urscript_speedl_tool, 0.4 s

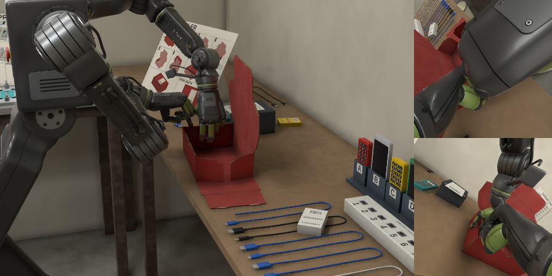R -57 587 1689, 50 86 10, 84 -51 16, 0, tips 21 44 80, 17 51 126, 7 44 74, -10 40 66, -22 39 60. L -14 628 1695, -6 95 31, -20 -32 93, 5, tips 15 -35 123, 23 -54 122, 4 -56 121, -10 -44 56, -22 -42 51. Base. Camera 1471, 0 35 94, 100 1 0

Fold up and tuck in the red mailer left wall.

speedl(in_tool([0.000, 0.001, 0.001, 0.00, 0.00, 0.00]), a=5) # right
rq_move(255) # right
set_thumb([0.000, 0.000, 0.000]) # right
set_index([0.001, -0.006, -0.003]) # right
set_middle([0.000, 0.000, 0.000]) # right
set_ring([0.000, 0.000, 0.000]) # right
set_little([0.000, 0.000, 0.000]) # right
speedl(in_tool([-0.002, -0.001, -0.012, 0.21, 0.01, -0.01]), a=5) # left
rq_move(255) # left
set_thumb([-0.013, 0.069, 0.043]) # left
set_index([0.002, -0.021, 0.010]) # left
set_middle([-0.001, -0.023, 0.012]) # left
set_ring([0.000, 0.000, 0.000]) # left
set_little([0.000, 0.000, 0.000]) # left
set_base([0.000, 0.000, 0.000])
